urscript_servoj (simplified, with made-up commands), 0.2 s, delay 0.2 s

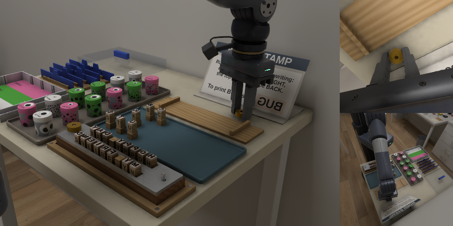R joints 37 67 48 0 66 1, 554 -368 18, 0 1 -100, 61 79 0, 24. Torso joints 500. Base. Camera -165 -457 333, 86 30 -41, 34 -94 1
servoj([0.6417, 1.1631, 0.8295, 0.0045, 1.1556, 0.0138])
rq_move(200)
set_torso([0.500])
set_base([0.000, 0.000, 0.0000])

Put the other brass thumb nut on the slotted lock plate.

servoj([0.6437, 1.0703, 0.8255, 0.0039, 1.2521, -0.0226])
rq_move(226)
